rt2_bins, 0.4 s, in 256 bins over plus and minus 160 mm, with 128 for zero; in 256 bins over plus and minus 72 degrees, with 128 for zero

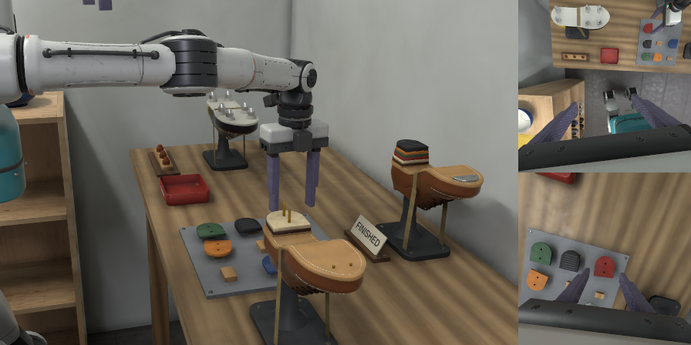R 623 -166 54, 0 0 -100, 100 -7 0, 71. L 337 161 430, 0 0 -100, 0 -100 0, 128. Camera 29 -1131 531, 44 83 -34, 88 -47 2

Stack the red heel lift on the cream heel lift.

0 128 129 124 128 128 128 115 128 128 128 128 128 128 0
